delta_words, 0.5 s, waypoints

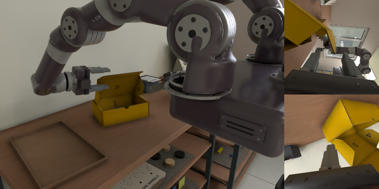R 49 320 949, -83 45 32, -45 -23 -86, 0. L -141 223 796, 81 9 58, 13 -99 -4, 58. Base. Camera 428, 0 34 94, 100 0 0

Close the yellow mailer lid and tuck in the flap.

R right 0 L left 6 down 11 away 7 tipnear 15 ccw 3 tipright 14 close 8
